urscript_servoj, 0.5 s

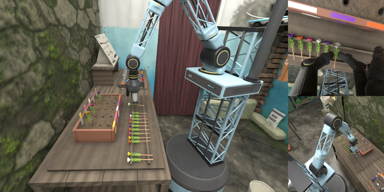R joints -2 36 -9 123 10 24 83, 582 -55 81, -4 -1 -100, -12 -99 2, 10, tips 0 -18 176, 30 117 164, 0 15 178, -30 116 164. Torso joints 549. Camera 812 753 553, -31 -84 -44, -94 33 4
servoj([-0.0377, 0.6282, -0.1556, 2.1413, 0.1775, 0.4249, 1.4421])
rq_move(238)
set_thumb([0.000, -0.018, 0.176])
set_index([0.030, 0.117, 0.164])
set_middle([0.000, 0.015, 0.178])
set_ring([-0.030, 0.116, 0.164])
set_torso([0.549])

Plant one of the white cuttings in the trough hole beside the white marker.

servoj([-0.0007, 0.4886, -0.0526, 2.2586, 0.2646, -0.1527, 1.3625])
rq_move(255)
set_thumb([0.000, -0.017, 0.175])
set_index([0.030, 0.120, 0.162])
set_middle([0.000, 0.013, 0.177])
